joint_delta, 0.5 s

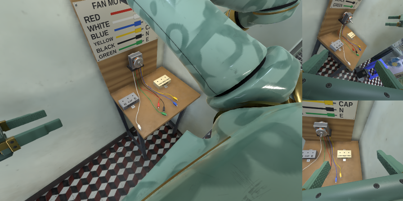R joints 125 -9 83 143 -25 -126 84, 354 -488 347, 72 -20 -67, 1 -96 29, 110. L joints 41 29 -22 125 -120 86 -26, 446 42 285, 13 -92 -38, -88 -28 38, 110. Torso joints 254. Base. Camera 156 -51 557, 43 -42 -80, -69 -72 0

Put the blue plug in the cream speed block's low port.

R500503500499500499499500 L500499499502498500502500 B534541452
